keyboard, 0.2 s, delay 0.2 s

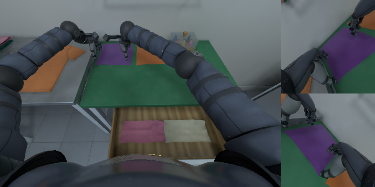R -103 435 588, 0 100 2, -31 -2 95, 75, tips 15 2 125, 21 92 125, 4 92 125, -13 92 121, -28 93 108. L -284 436 599, 1 100 2, -16 2 -99, 75, tips 15 -2 125, 21 -92 126, 4 -92 126, -13 -92 122, -28 -93 107. Base. Head 0 57. Camera 1264, 0 84 54, 100 0 0

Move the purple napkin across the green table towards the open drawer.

R> a1 f8 w6 x1 L> f8 w5 x1
